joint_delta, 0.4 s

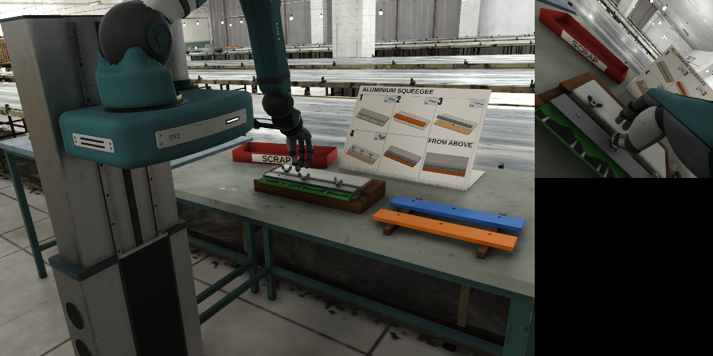R joints -93 53 116 -29 0, 17 523 95, 0 5 -100, -5 100 5, 18, tips 14 29 124, 23 63 127, 4 61 125. Torso joints 831. Base. Camera 657 -433 460, -59 74 -33, 79 61 -6

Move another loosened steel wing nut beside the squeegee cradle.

R515486531488500508t501497500i499505499m500504500 B500500500
